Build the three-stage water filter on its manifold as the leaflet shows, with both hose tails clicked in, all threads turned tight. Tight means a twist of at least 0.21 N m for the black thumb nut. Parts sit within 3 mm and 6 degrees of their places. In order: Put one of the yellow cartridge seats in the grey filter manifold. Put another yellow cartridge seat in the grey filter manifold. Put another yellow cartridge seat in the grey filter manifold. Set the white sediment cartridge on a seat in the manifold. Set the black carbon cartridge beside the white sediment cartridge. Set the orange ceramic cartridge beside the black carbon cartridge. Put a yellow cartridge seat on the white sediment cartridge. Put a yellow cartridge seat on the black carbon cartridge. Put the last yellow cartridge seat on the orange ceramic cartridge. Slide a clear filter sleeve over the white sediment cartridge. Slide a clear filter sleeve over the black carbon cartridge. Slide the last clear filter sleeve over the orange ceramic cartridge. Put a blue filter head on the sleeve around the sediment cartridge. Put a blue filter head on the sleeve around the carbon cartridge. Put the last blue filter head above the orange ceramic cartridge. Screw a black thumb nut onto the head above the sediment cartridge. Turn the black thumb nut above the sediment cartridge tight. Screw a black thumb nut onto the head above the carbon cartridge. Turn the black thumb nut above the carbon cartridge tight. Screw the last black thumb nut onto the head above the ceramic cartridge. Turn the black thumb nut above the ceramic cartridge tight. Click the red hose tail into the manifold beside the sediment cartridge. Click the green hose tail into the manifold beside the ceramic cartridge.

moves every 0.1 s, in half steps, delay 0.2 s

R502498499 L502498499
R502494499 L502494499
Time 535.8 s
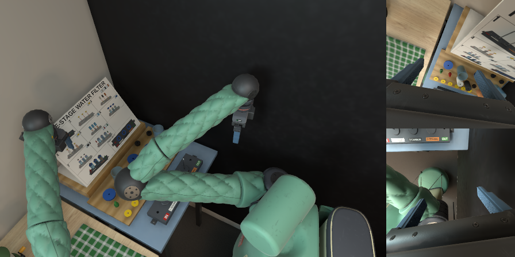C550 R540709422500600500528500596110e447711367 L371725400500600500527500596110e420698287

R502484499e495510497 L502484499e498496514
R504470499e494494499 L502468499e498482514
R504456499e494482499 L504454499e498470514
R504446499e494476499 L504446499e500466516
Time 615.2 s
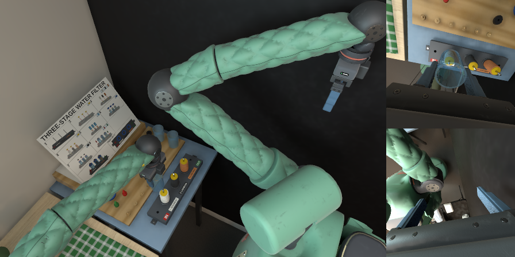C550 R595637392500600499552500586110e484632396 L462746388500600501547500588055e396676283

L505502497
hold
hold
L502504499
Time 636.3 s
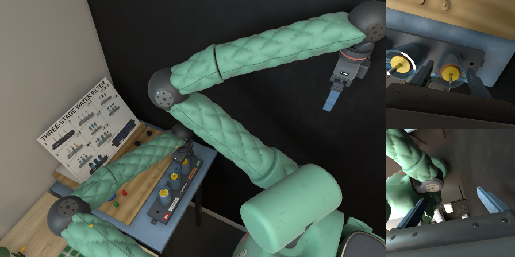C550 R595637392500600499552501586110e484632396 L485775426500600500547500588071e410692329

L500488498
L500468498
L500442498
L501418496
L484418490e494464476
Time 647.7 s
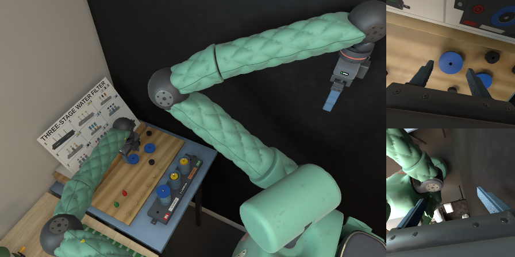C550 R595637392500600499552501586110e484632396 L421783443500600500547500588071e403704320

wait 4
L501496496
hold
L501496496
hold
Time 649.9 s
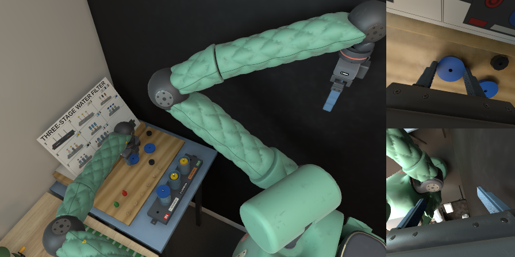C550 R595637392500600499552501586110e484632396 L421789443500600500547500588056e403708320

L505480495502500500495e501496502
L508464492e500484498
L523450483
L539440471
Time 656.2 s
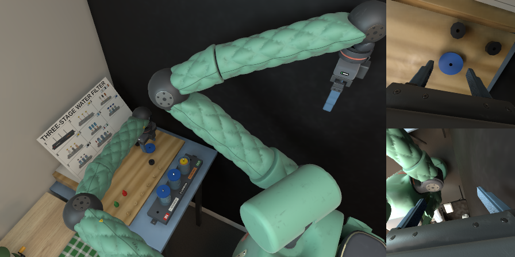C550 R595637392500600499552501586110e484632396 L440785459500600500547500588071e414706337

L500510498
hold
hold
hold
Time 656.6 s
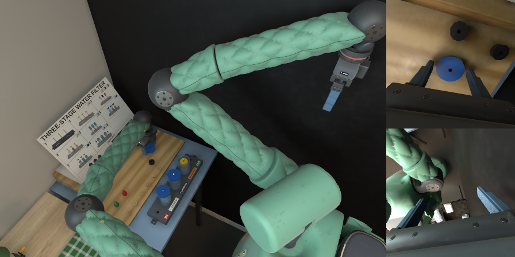C550 R595637392500600499552501586110e484632396 L440790459500600501546499589071e414708338

L501496496500500500481
hold
hold
hold
L503488497
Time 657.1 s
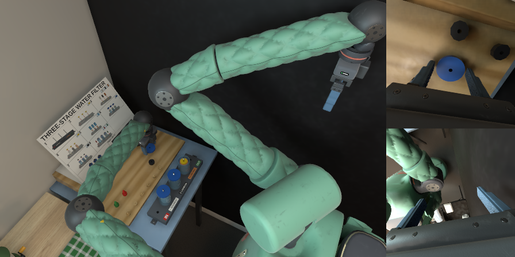C550 R595637392500600499552501586110e484632396 L440789459500600501546499589054e414708338

L505470495
L516452487500500500497e502474500
L529440474500500500497e498464493
L547434462e493464486
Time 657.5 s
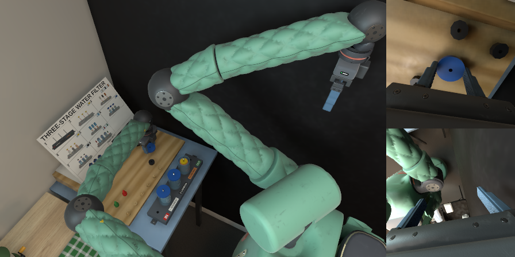C550 R595637392500600499552501586110e484632396 L441786459500600501546499589054e414705337

L562430450e490466481
L574430445
L579436440
L579444440
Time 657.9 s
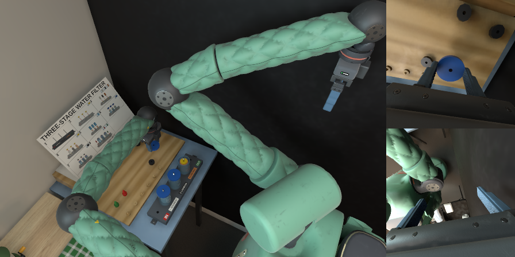C550 R595637392500600499552501586110e484632396 L451773451500600501546499589054e411695332

L584446437
L582450438
L584456437
L577468441e501478494
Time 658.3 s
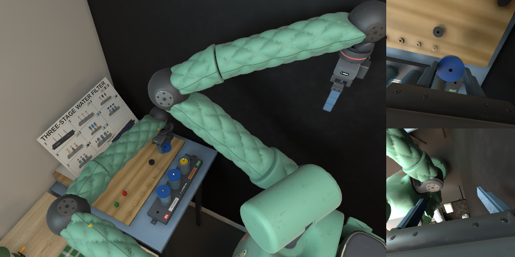C550 R595637392500600499552501586110e484632396 L467762439500600501546499589054e410687328

L567480447
L549496461
L531508475
L516510487
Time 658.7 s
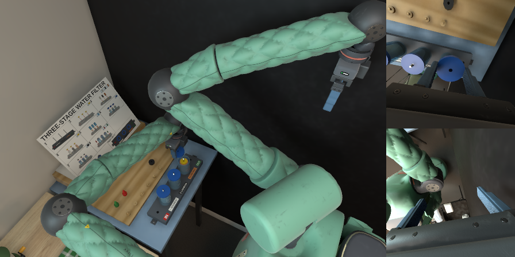C550 R595637392500600499552501586110e483632396 L482757428500600501546499589054e411682326

L506504493
hold
hold
hold
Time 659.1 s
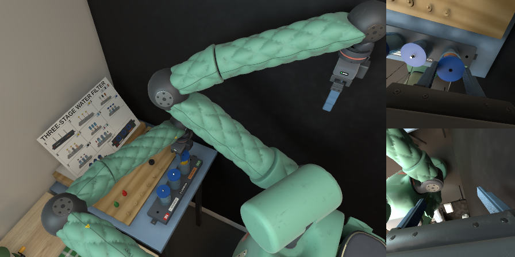C550 R595637392500600499552501586110e483632396 L485759426500600501546500589054e411683327

L503504497
L503510497
L500514498
L500514498
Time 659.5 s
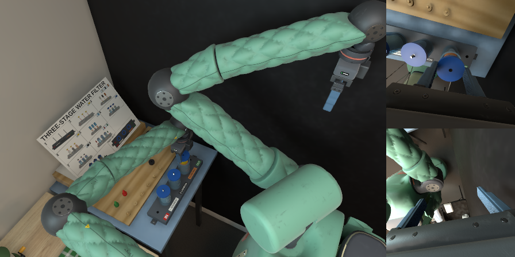C550 R595637392500600499552501586110e483632396 L485760426500600501546500589054e411684327

L500522498
L501526496
L501524496
L501514496
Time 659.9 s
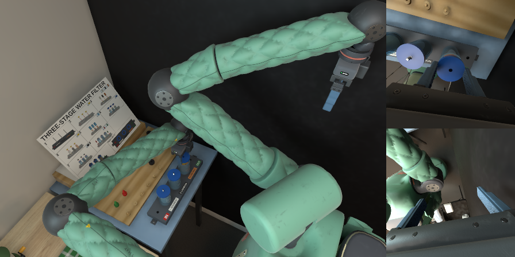C550 R595637392500600499552501586110e483632396 L485764426500600500546500589054e410687328

L501506496
hold
hold
L500498498500500500517
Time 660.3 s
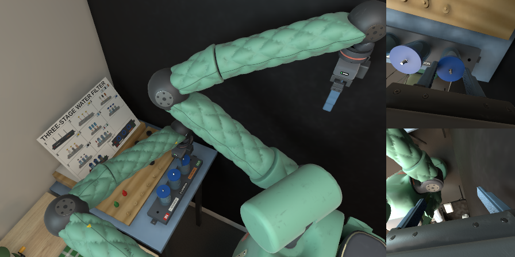C550 R595637392500600499552501586110e484632396 L485767426500600501546499589054e410688328

hold
hold
hold
hold
hold
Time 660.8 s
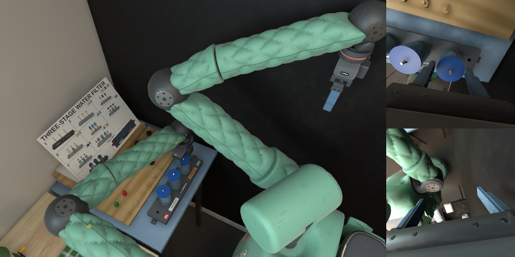C550 R595637392500600499552501586110e483632396 L485767426500600500546500589071e410688328

L500494498
L499482498500496500500
L490468499500488500500
L467468506500480500500
L445480513500474500500e492494483
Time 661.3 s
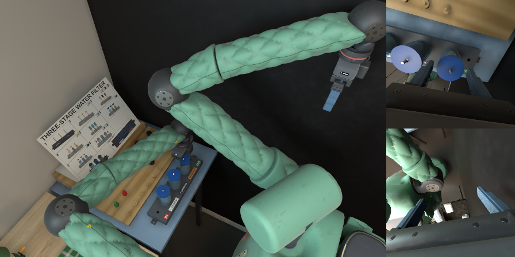C550 R595637392500600499552501586110e483632396 L484765426500600500543500590071e410687327

L425502520500468500500
L414524523500466500500
L409542524500462502500
L414548523500462502500
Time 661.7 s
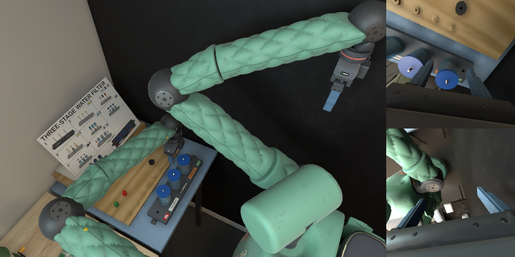C550 R595637392500600499552501586110e483632396 L470765430500600500523500597071e408687324

L420550521502464500500
L427552518502466500500
L436546515502470500500
L451536512500476502500e499524504
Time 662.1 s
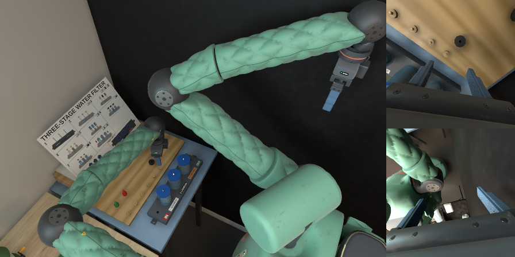C550 R595637392500600499552501586110e484632396 L453776436500600500497500600071e406693322

L465528508500482500500
L480516505500488500500
L490508499
hold
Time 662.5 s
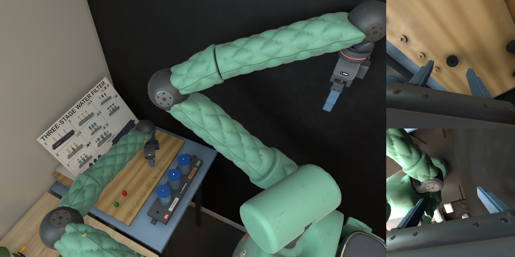C550 R595637392500600499552501586110e484632396 L445783438500600499483501599071e405697322

hold
hold
L500514498502496500472
L500530498502494500500
L500534498
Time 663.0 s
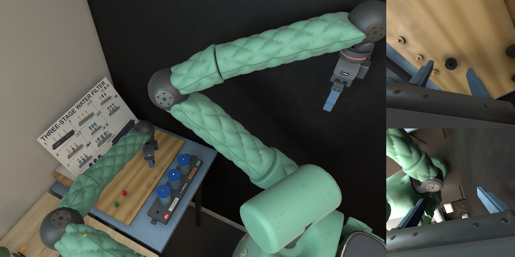C550 R595637392500600499552501586110e484632396 L445783438500600500482500598071e405697322

L500524498
hold
L503500497
hold
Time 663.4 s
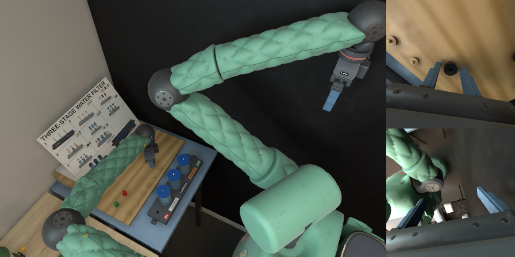C550 R595637392500600499552501586110e484632396 L444790438500600500480500598043e405701323

hold
L500498498
hold
hold
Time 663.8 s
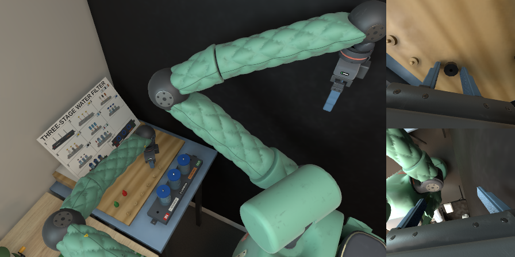C550 R595637392500600499552501586110e484632396 L445790438500600500480500598043e405701323

hold
hold
L500496498500500500480
hold
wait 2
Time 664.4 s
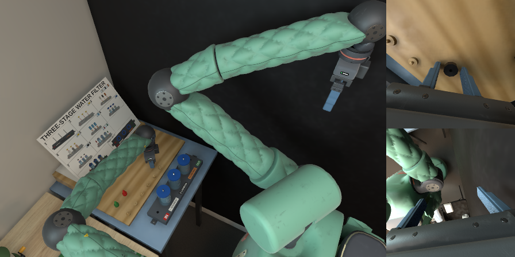C550 R595637392500600499552501586110e484632396 L445790438500600500480500598043e405701323

hold
hold
L501490494500496500493
L505476489500492500504
L508462475500486500500
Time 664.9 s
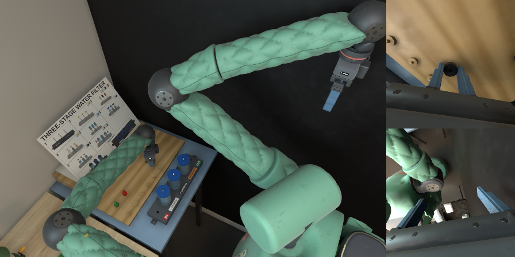C550 R595637392500600499552501586110e484632396 L445789438500600500479500598029e405701323

L515454458502476500500
L521452443500466500500
L527448435500462500500
L528448431500460500500
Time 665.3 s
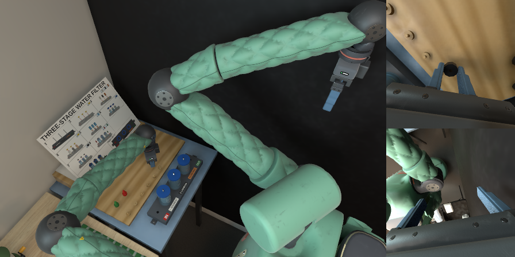C550 R595637392500600499552501586110e484632396 L447782431500600501464499593029e403694317

L529448427500458500500e487458453
L530450425498458500500
L530450425498458500500
L530454425498458500500
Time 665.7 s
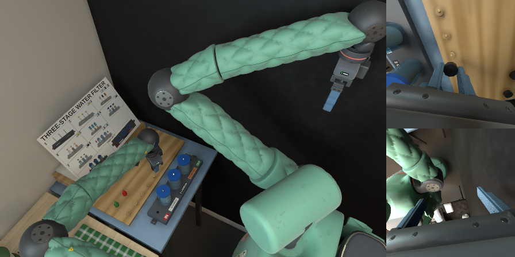C550 R595637392500600499552501586110e484632396 L453771417499600501439499579029e400685307

L528452423500458500500
L530458423500458500500
L530460423500458500500e495466447
L529468427499462498500e497470454
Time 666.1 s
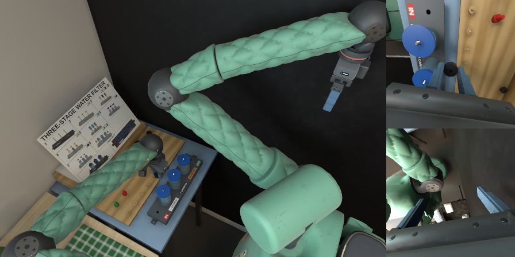C550 R595637392500600499552501586110e484632396 L459763402499600500418499557029e399677296

L527478437499468498500
L520490454498474500500
L514506470500482500500
L505508487500490500500
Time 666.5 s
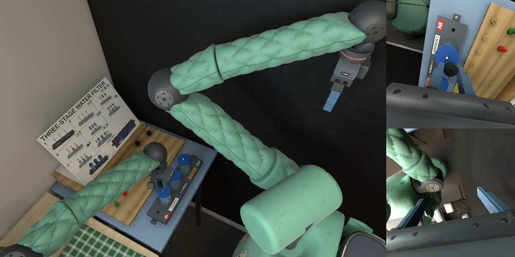C550 R595637392500600500552500586110e483632396 L464758389500600500407500536029e398670287

L503504495
hold
hold
hold
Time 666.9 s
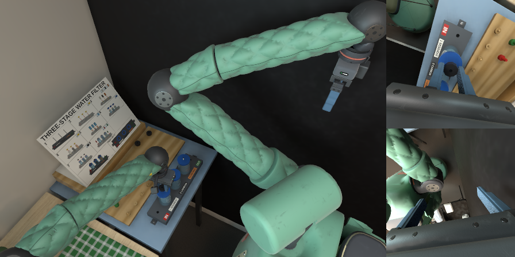C550 R595637392500600499552500586110e483632396 L464760387500600500405500532029e398671287

L502500499
L500502498
L500504498
L500506500
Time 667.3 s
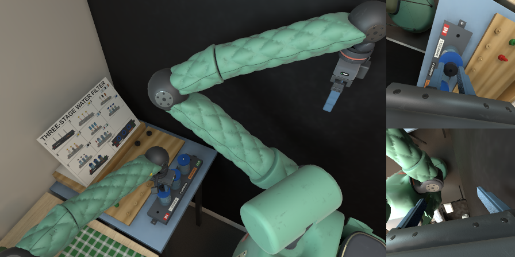C550 R595637392500600499552500586110e483632396 L465760387500600500405500532029e398671287

L502508500
L502508499
L502510499
L502512499
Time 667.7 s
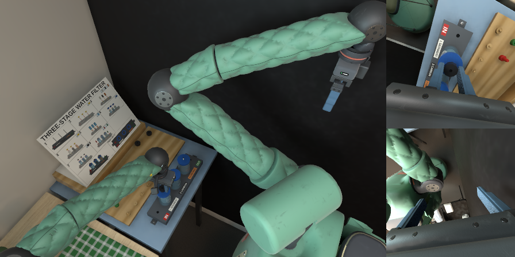C550 R595637392500600499552500586110e483632396 L464762387500600500405500532029e398672287

L502506499
L503502497
hold
hold
L501500496500546500500
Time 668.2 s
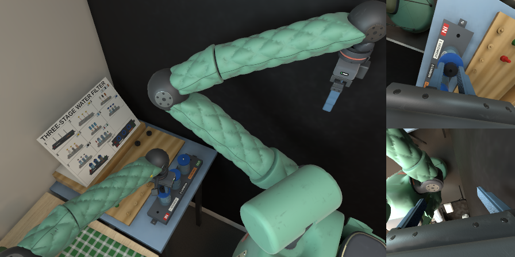C550 R595637392500600499552500586110e483632396 L464763387500600500405500532028e398673288

L501500496500592500500e492528498
L501498496500614500500
L500496498500618500500
L500496498500616500500e490532498
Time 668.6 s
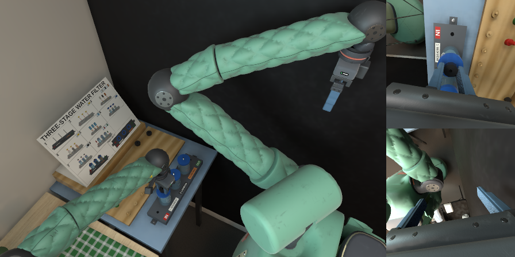C550 R595637392500600499552501586110e484632396 L464763387500600500433500574028e397676287

L500496498500618500500
L500496498500616500500e492528498
L500496498500618500500
L502496499500616500500e492528498
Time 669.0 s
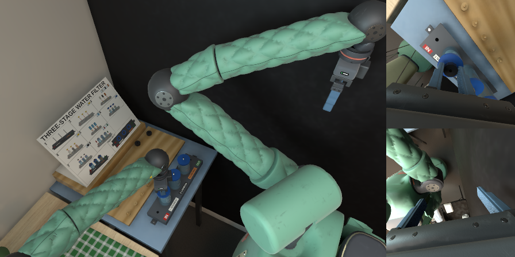C550 R595637392500600499552501586110e484632396 L464763387500600500509500600028e395681286

L502496499500618500500
L502496499500618500500e494524499
L502496499500618500500
L502496499500616500500
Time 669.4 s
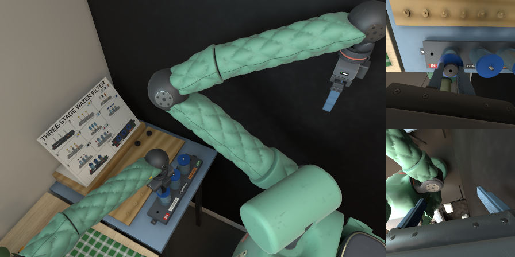C550 R595637392500600499552500586110e484632396 L464763387500600500579500561028e394686286

L502496499500618500500e493526496
L502496499500616500500
L502496499500608500500
L502496499500572500500e497514497
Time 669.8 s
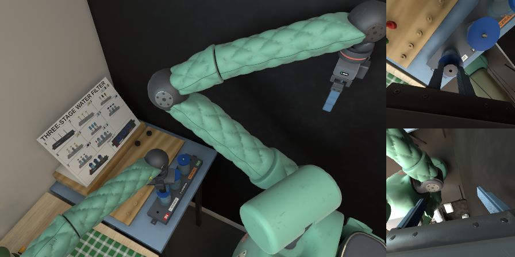C550 R595637392500600499552500586110e484632396 L464763387500600500599500484028e393690286

L502496499500530500500
hold
hold
L502496499500500500510
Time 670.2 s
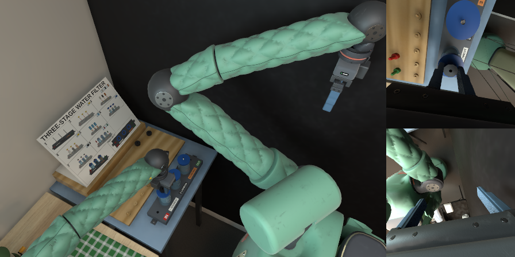C550 R595637392500600499552500586110e484632396 L464763387500600500589500454028e393691286

hold
hold
hold
L502498499500492500500
L500498498500456500500
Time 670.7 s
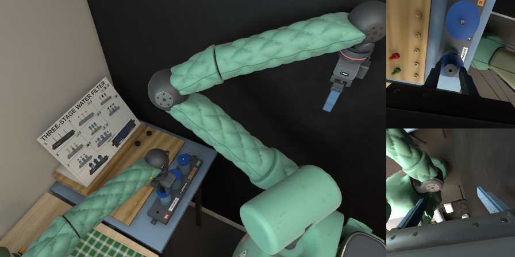C550 R595637392500600499552500586110e484632396 L465763387500600500589500454038e393691286

L500498498500416500500
L502498499500394500500e500490498
L502498499500388500500
L502496499500388500500
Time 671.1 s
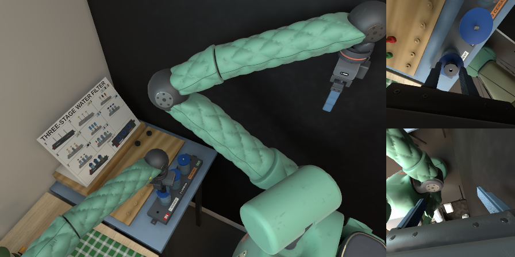C550 R595637392500600499552500586110e484633396 L464763387500600500600500500038e393689286

L502496499500388500500e502490500
L502498499500390500500
L502498500500388500500e504482501
L502498500500390500500
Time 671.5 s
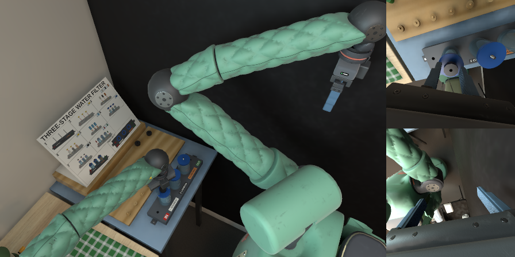C550 R595637392500600499552500586110e484632396 L464763387500600500570500571038e394685286

L502494500500388500500e506478501
L502498499500390500500
L502498499500388500500
L502498499500388500500
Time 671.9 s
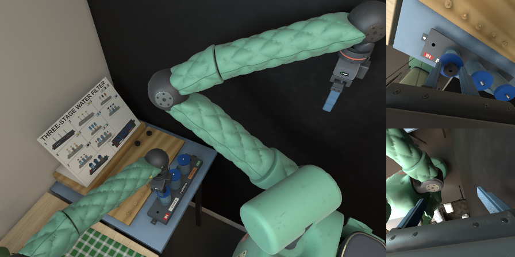C550 R595637392500600499552500586110e484632396 L464763387500600500500500600038e395680287

L500496498500388500500e506480501
L500498498500388502500
L502496499500390502500
L504498499500390500500e507482504
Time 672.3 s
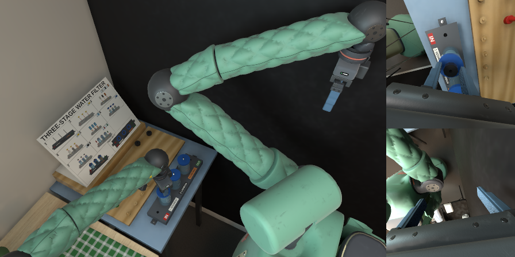C550 R595637392500600499552500586110e484632396 L464763387500600500429500570038e397675287

L502498499502388500500
L500496498502388500500
L500496498500388500500e509478504
L500496498500388500500
